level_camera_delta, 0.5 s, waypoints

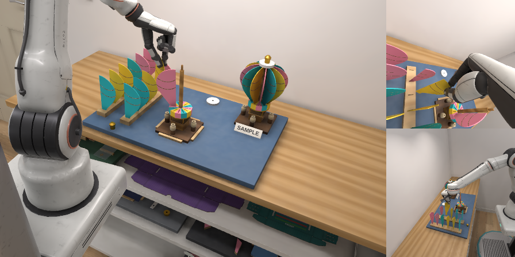R -84 546 1146, 14 98 -13, 88 -6 47, 0, tips 21 56 177, 23 74 179, 9 64 90, -14 60 80, -31 59 72. Base. Camera 1613, 3 59 81, 100 -5 0

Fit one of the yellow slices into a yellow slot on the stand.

R507487474502574506500t501511497i502489497m500500500r500500500l501500500 B500500500
